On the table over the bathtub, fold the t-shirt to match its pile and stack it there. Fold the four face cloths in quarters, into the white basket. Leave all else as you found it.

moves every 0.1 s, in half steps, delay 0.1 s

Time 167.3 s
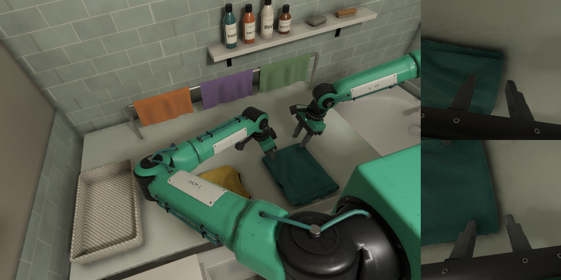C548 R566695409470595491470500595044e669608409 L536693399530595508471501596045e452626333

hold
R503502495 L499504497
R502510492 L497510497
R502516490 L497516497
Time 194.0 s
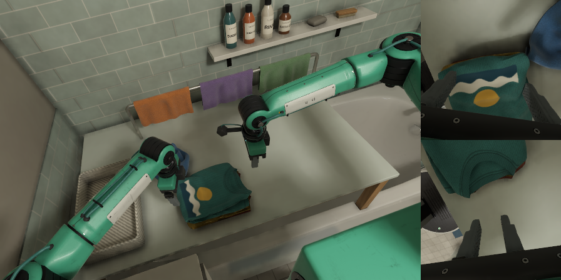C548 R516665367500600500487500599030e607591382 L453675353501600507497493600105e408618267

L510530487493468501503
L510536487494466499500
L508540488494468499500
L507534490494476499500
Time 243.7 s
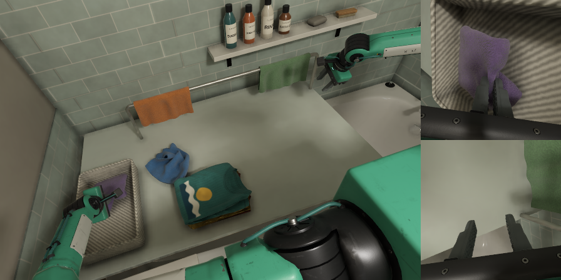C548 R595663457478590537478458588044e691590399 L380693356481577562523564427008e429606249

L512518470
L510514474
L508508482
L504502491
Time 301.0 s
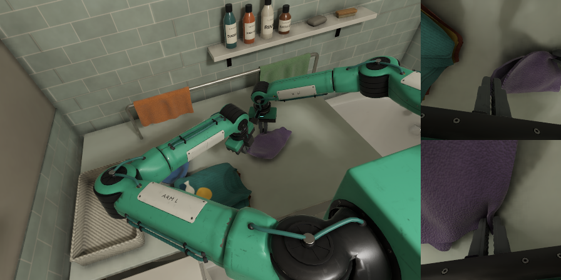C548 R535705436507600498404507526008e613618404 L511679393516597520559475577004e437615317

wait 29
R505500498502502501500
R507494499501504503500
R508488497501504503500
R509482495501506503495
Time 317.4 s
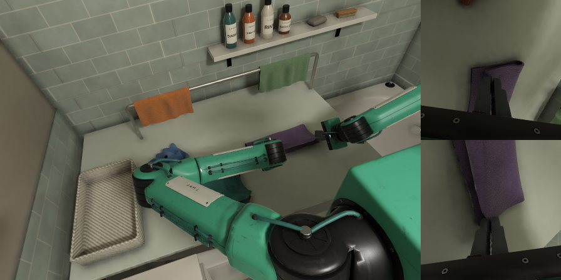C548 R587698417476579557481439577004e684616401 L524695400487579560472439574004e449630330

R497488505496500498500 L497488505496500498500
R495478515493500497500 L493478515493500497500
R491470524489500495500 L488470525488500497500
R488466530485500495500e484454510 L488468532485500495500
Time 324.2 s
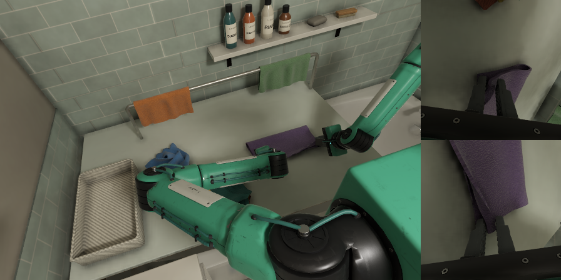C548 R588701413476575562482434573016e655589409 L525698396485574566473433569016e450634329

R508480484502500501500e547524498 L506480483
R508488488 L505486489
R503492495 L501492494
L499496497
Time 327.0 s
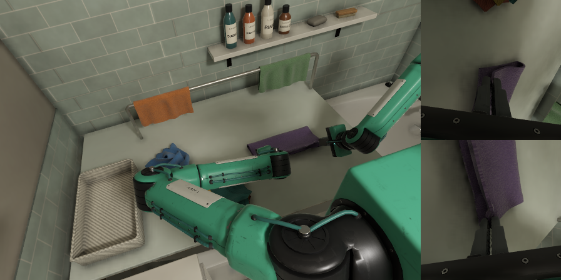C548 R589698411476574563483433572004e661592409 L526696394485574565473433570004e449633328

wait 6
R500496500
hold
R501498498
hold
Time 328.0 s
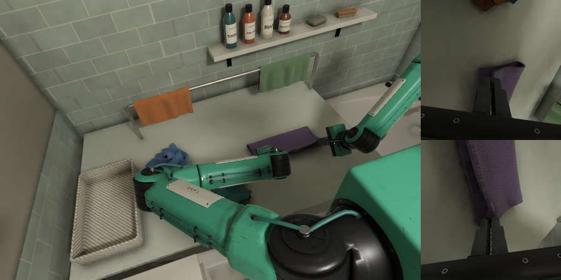C548 R589698411476574563483433572004e661592409 L526696394485574565473433570004e449633328

hold
R498494504496498500500e512498497 L500492504498500499500
R496486514492498498500e529498494 L498484514492502498500
R493478525486498496500e535486492 L493478525486502496500
R489474533483498494500e528480491 L491474533483502494500
R485470537481498493500e526474492 L489470539481502493500
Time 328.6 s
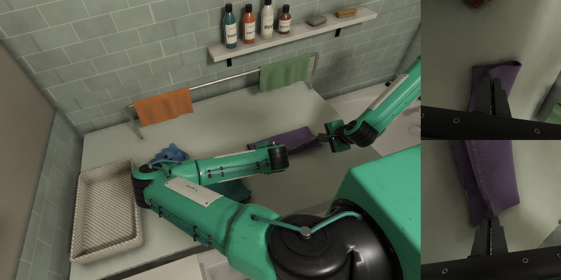C548 R588694416477580555480441578004e668589407 L524692399488580559472440576004e448627330

R484470539479498493500e519476493 L489468539479502493500
R484472539478498494500e511482494 L486470540478500494500
R486472540478498494500e509488495 L486472540480500495500
R485474542481498493500e501492498 L486476540481502493500
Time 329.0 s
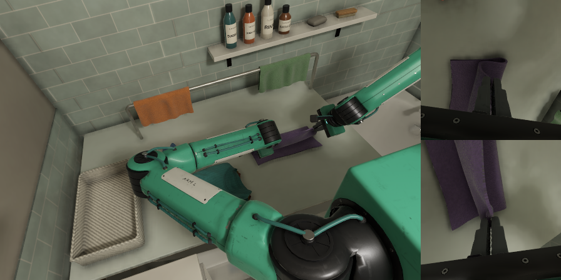C548 R585689424480588543477453585004e671585406 L522686407491588547471453583004e449619334

R484476543483500494500e497504501 L487476542483502494500
R484478543485500495500e497512503 L486476544485502495500
R487480542485498495500e496522505 L484478543485500495500
R486480544485498495500e489518506 L484480543485500495500
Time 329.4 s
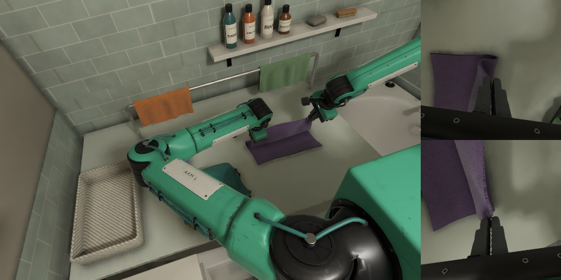C548 R581684435483594530474466591004e671586406 L519681418496594534470467589004e452615338

R486480544485498495500e472506507 L487480542485502495500
R487484534485500495500e468504507 L489484534486502496500
R490488522488500497500 L492488523489500495500
R500504500500500500500 L497504501500498500500
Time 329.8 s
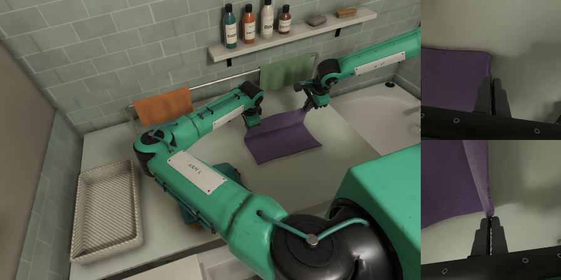C548 R578681443486597520473477593004e667587407 L516678425499597525470476592004e455613343

R509518476514500504500 L506518477514500504500
R515526458520502505500 L514526460519500507500
R516528457517502506500 L514528456519498507500
R515532458517500506500 L515532458517498506500
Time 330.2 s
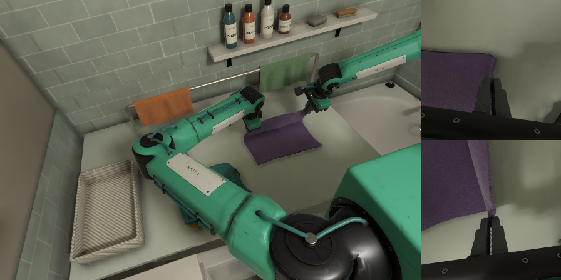C548 R580685438484594529474467591004e671589406 L518682421497594533470467590004e452616339

R514534460517500506500 L513532462517498506500e491518485
R514532460517502506500 L513532462517500506500
R516532461517502506500e506532501 L514532460517500506500
R514532460515502505500 L513532458515498505500
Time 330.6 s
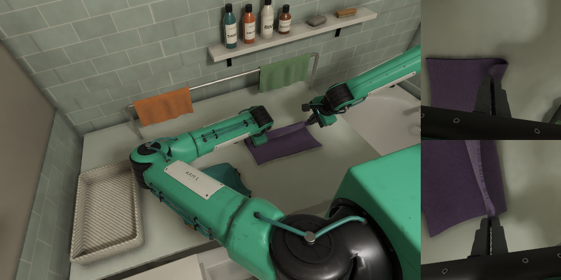C548 R584693428480588542477454585004e674595406 L521691411492588547471453584004e450621335

R512530459515500505500 L512530459515498505500
R513530458515500505500 L515530458514500504500
R516528457514502504500 L515528458514500504500
R513524462510502502500 L511522466510500502500
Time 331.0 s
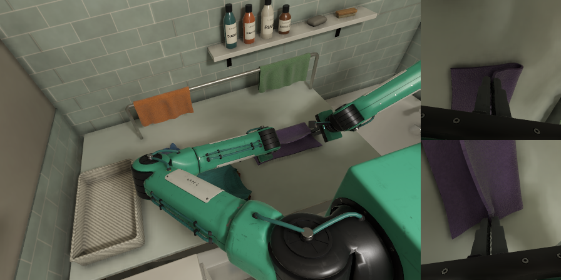C548 R586700419478583552479444580004e676604406 L524697403489582556472444578003e450628332

R508516473507500503500 L508516473505500503500
R503508484 L505508485504500502500
hold
hold
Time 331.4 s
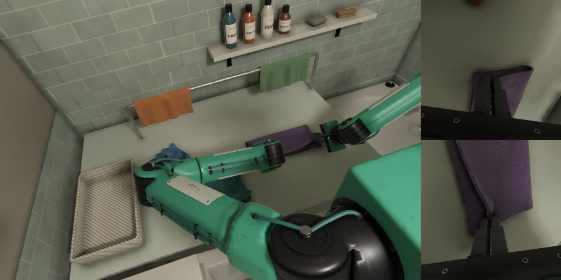C548 R587702416476581554480441578004e677608405 L525700399488581558473441576003e450631330

R501498498
hold
R501498498500500500510 L501498498500498500510
R500496500500500500505 L500496500500498500505
R501496503500500500509 L498496504500500500509
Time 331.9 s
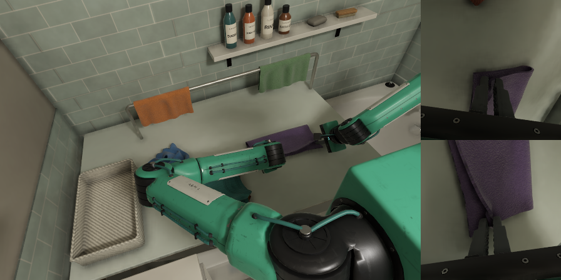C548 R587702416476581554480442579008e677608405 L525700399488581558472441576007e450631331

R499494506 L497494505
R497492507501500498514 L497492505502500501521
R497492507e494490504 L497492505
R498494504500500500505e497490503 L497492505500500500505
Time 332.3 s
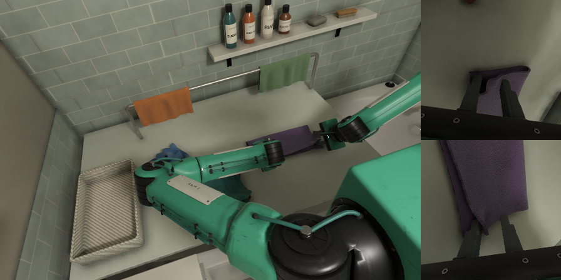C548 R587701418477581554479442579034e676607405 L524698401488580558472441576034e450630331

R500494504e497494501 L497492505
R499496502e497498501
Re497500501
hold
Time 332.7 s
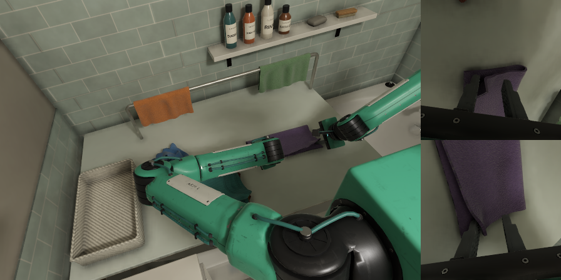C548 R587700418477581554479442579034e676606405 L524698402488581558472441576034e450630331

R501498498
hold
R502498496 L500498496
R504492491 L502492490e499492502
R506486483 L504486482e497488501
R509480476498500499500 L506480477498500499500
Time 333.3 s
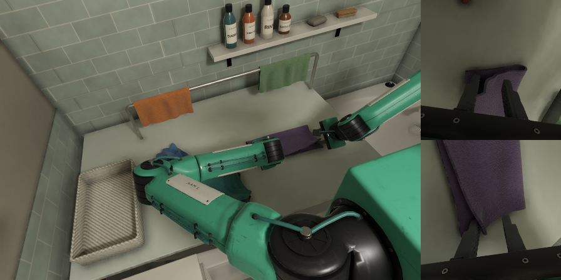C548 R588699416477581554479442579034e677605405 L524696399488581558472441576034e449628331

R511476472495500497503 L506474472495500497503
R510470474490500498500 L508470473488502497500
R510470474485500495500 L507470475484502497503
R509468476483498494500 L506468477483502494500
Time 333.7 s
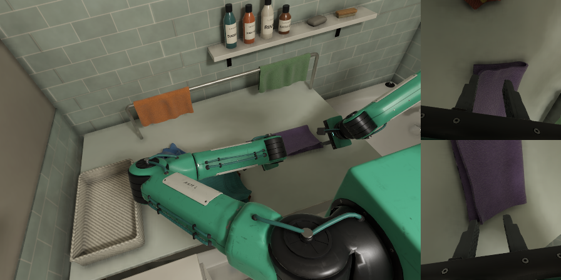C548 R590693411479586546478450584037e680600404 L526690394491586550472449581039e448625331

R507470479483498494503e503458497 L506468478483500494500
R505474485486500496500 L504474482486500496500
R502482490493500497500 L501482489490500498500
R503490495
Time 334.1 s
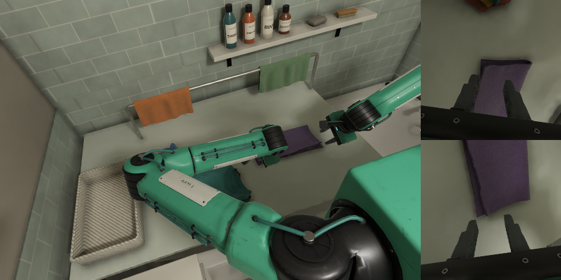C548 R591688408481590539476457587040e681593404 L526685391493590542470458586039e447621331

L501498498
hold
hold
R509494504 L505496503498494499505
R517486510 L511496509495484497511
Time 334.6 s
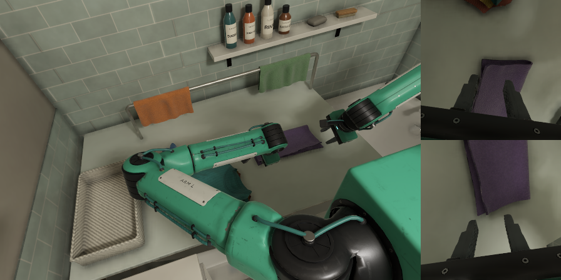C548 R591688408481590539476457587040e682593403 L527685391493591541469459586039e447621331

R525480518499500502500e541500483 L519494515493476497500
R529476522499500502503e554506479 L523494517491470496518
R530474525e545500479 L525494518491468496500
R527474528 L525496518489468495512
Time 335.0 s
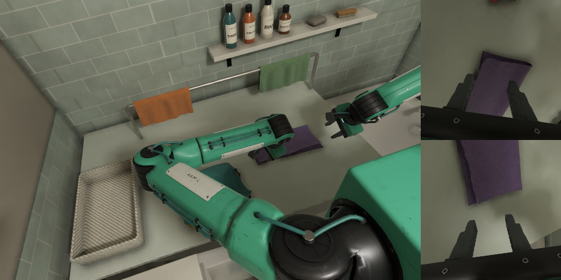C548 R597683413481590539476457587043e691592399 L531684395488594533450465580057e454622339

R522474530 L520496518489466495500
R522476530 L520496518489466495506
R520476529499500502500 L520496518491468496500
R517476530 L520498518491468496507e533506528
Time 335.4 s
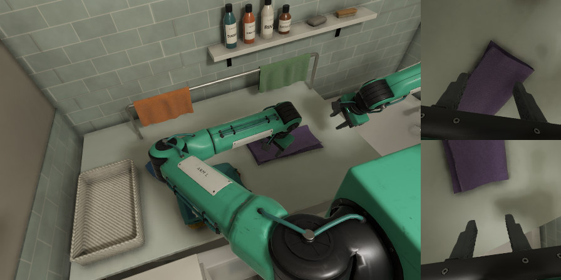C548 R602678420480590538476458587043e698589395 L536684400485596522431474567069e462625346

R514476533 L520498518490468493500e535502529
R509478533 L519496520490468493506e535510525
R505478533500500500500 L519498520492468494500e534512522
R503478532 L520500518494466495505
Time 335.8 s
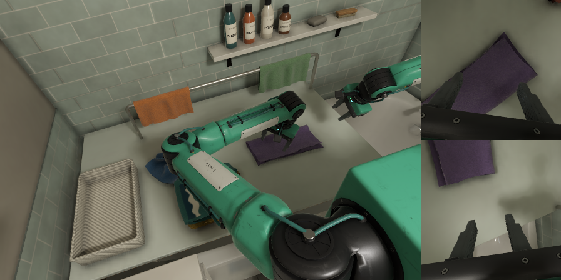C548 R605674428480590538477458588043e700587393 L541684404485598510415482550082e469626351

R503478532 L518502517496466494500
R499478535 L518504517499468493505
R498480539499500502500 L518508519500468491500
R495482540e486490507 L518510519500466491504
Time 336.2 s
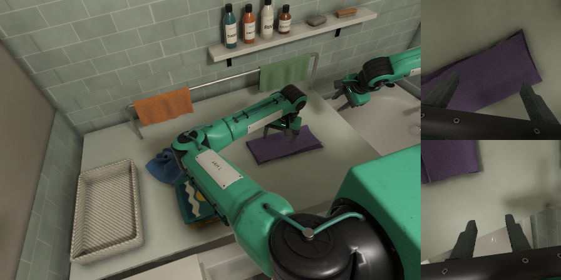C548 R605670436479590538477458588043e700585393 L545685409489599505405488527092e474629354

R493482543e481486509 L518516517500466491500
R493480545 L518518517500466491505
R492480547 L516520518499466493500
R491482549 L516520518501466494505
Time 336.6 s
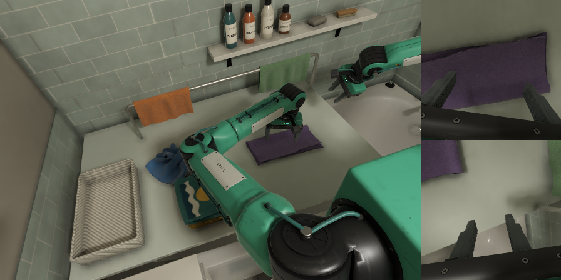C548 R604666447479590537477458588043e697583394 L549689413494600501400494501101e479634355

R488484550 L517522516502468492500
R486484551 L517522516500468491500
R486486540499500502500 L511518514499474493500
R490490526 L507512510500482496500e512504503
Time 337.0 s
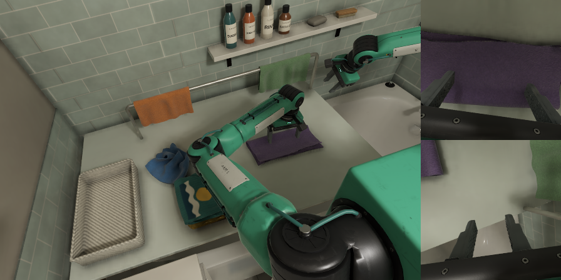C548 R601664457478591537477459588043e692583397 L553694417499600500402499479106e483639355

R495494511 L504506502
R497496501
hold
hold
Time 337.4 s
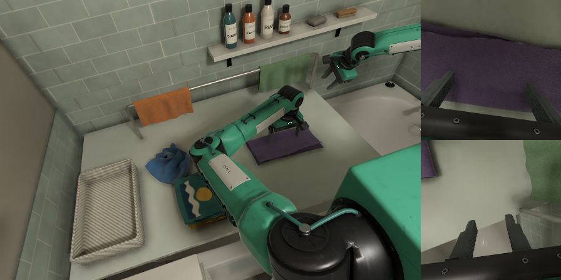C548 R601663459478590537477459588043e691583397 L553695418500600500403500475106e484638356

hold
hold
hold
R498498495 L497496497
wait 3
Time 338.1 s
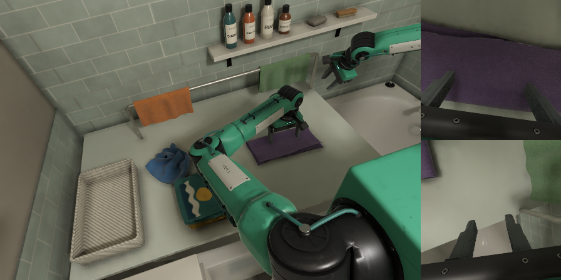C548 R601663459478590537477459588043e691583397 L553695418500600500403500475106e483638355

L498506499
L498514499
L499522497502498501500
L498526499
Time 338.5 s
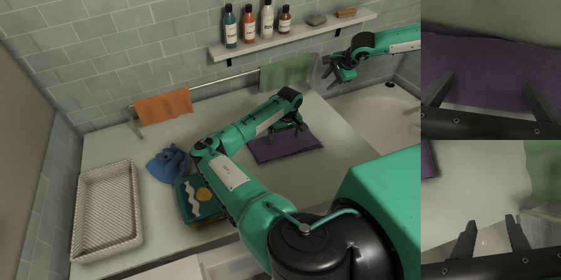C548 R601663459478590537477459588043e691583397 L553699418500600500403500474106e484640355

L498522499
L498514499
L499506497
hold
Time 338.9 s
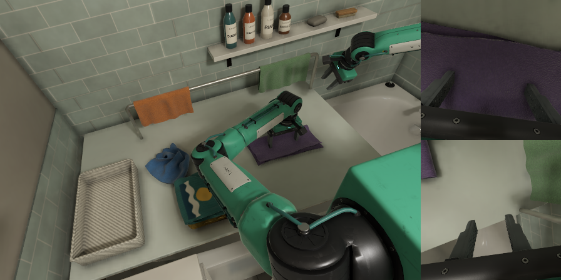C548 R601663459478590537477459588043e691583397 L553702418500600500403500474106e485641355

hold
L499500497
L499502497
L499504497
L499504497
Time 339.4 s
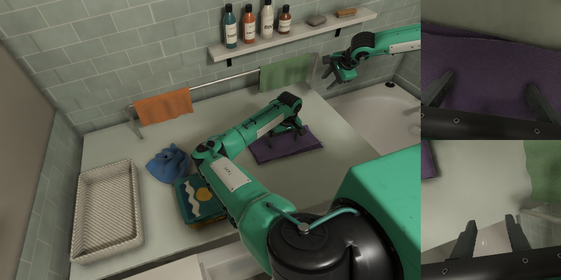C548 R601663459478590537477459588043e691583397 L553702418500600501403500474106e485642354

L499504497500500500494
hold
L499502497500500500497
L499504497
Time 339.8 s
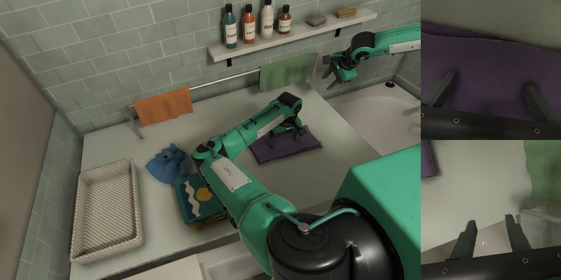C548 R601663459478590537477459588043e691583397 L553703418500600501403500474097e485642354

hold
hold
L499504497500500500494
hold
L497504497500500500497
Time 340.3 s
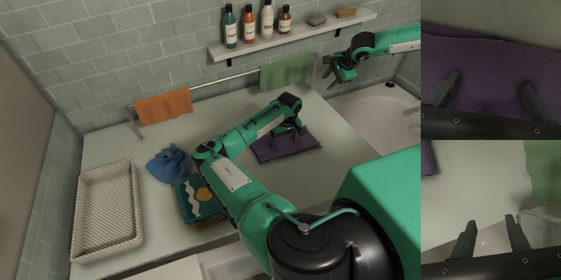C548 R601663459478590537477459588043e691583398 L553703418500600501403500474091e485642354

hold
L499504497498500499493
hold
hold
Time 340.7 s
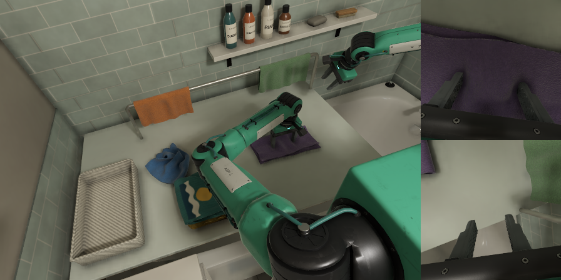C548 R601663459478590537477459588043e691583398 L553703418500600500403500474082e485642355

hold
L497502497500500500491
L497504497
hold
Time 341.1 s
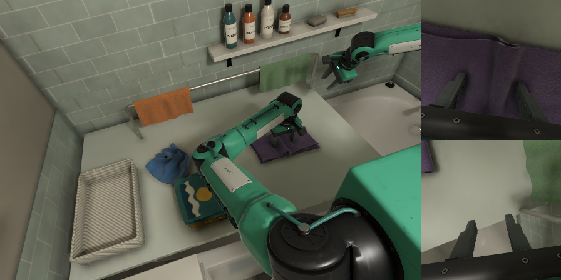C548 R601663459478590537477459588043e691583398 L553702418500600500403500475073e485642354

hold
L499504497500500500491
hold
hold
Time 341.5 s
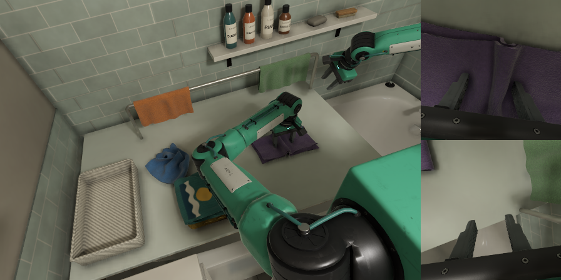C548 R601663459478590537477459588043e691583398 L553703418500600500403500475064e485642354

hold
L497504497500498500491
hold
L497504497500500500500
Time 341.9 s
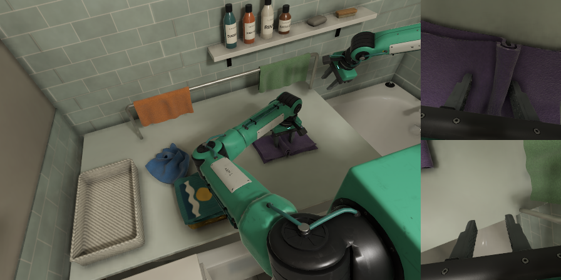C548 R601663459478590537477459588043e691583398 L553703418500600500403500474055e485642354

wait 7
L497504497500500500493
hold
hold
L499504497500500500497
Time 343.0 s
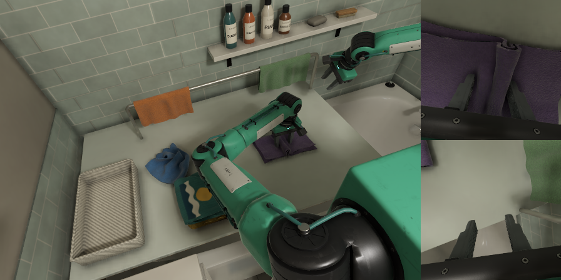C548 R601663459478590537477459588043e691583398 L553703418500600500403500474046e485642354

hold
hold
L499504497500500500495
hold
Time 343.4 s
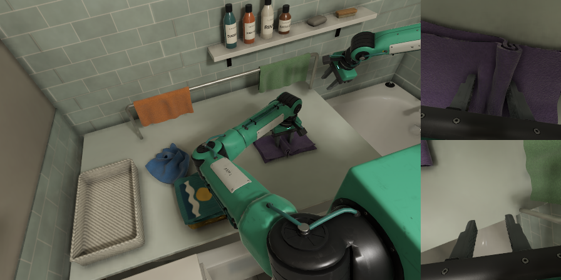C548 R601663459478590537477459588043e691583398 L553703418500600501403500474041e485642354

hold
hold
L497504497500500500493
hold
L497504497500500500497
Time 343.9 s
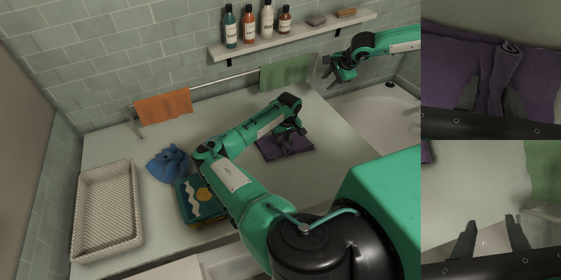C548 R601663459478590537477459588043e691583397 L553703418500600501403500474035e485642354

hold
L499504497500500500495
hold
L497506497500500500497
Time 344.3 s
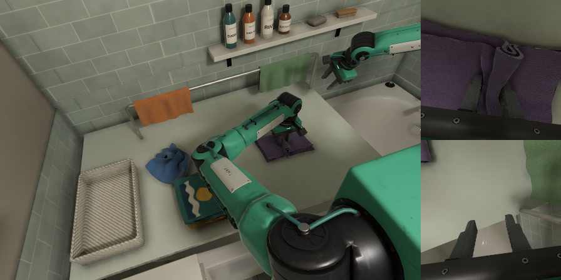C548 R601663459478590537477459588043e691583398 L553703418500600501403500475025e485642354

L497504497
hold
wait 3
L497502497497498501497
L497498497497498501490
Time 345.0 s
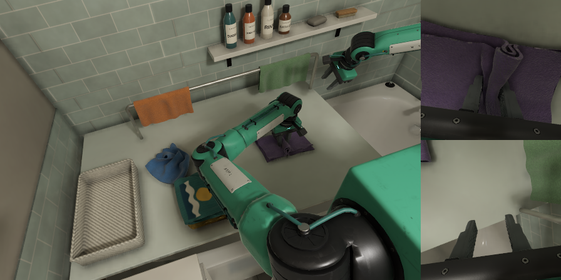C548 R601663459478590537477459588043e691583398 L553702418500600500403500474017e485642354

L499498497
L499498497
L499498497500500500491
hold
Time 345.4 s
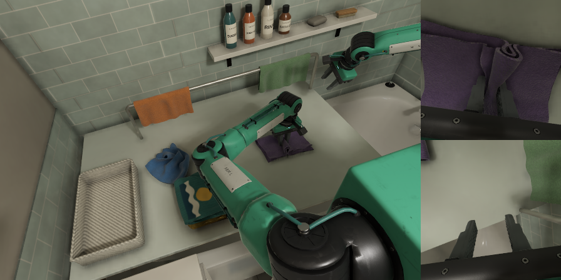C548 R601663459478590537477459588043e691583397 L553702418500600500403500474013e485642355

L499500497500500500493
L499500497500500500493
L499500497500500500494
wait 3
L499484497
L499468497500498500500
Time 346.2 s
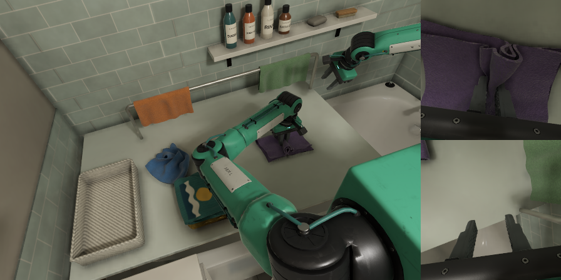C548 R601663459478590537477459588043e691583397 L553701418500600499403500474013e485642355

L496452498502496501500
L495440496502492501500
L494434495500484500500
L490436493500476500500
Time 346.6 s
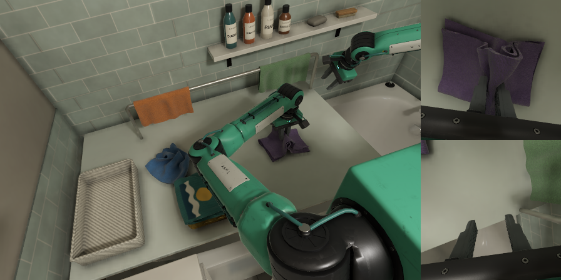C548 R601663459478590537477459588043e691583397 L552688418500600500406500465013e483637355

L486438492499470502500
L483440488500468500500e484476501
L481446485500466500500
L477452483500464500500
